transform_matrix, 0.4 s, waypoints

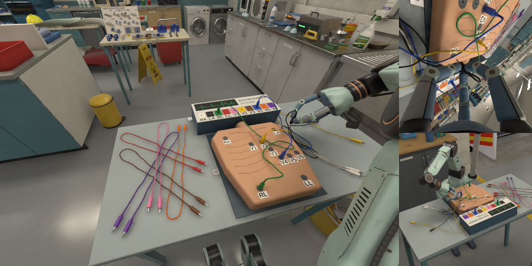R 401 -237 142, 21 72 -66, 16 65 75, 10, tips 0 -18 147, 11 1 146, -10 1 145. Base. Head -13 46. Camera 80 192 484, 68 -16 -72, -22 -97 0
matrix: -0.966 0.156 0.207 0.401 0.258 0.646 0.718 -0.237 -0.022 0.747 -0.665 0.142; gripper: 0.010; thumb: 0.000 -0.018 0.147; index: 0.011 0.001 0.146; middle: -0.010 0.001 0.145
base: 0.000 0.000 0.000
head: -0.225 0.799

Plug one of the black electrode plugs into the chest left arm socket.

matrix: -0.966 0.162 0.202 0.424 0.258 0.642 0.722 -0.215 -0.013 0.749 -0.662 0.120; gripper: 0.000; index: -0.005 -0.001 0.138; middle: 0.006 0.000 0.138
head: -0.223 0.799
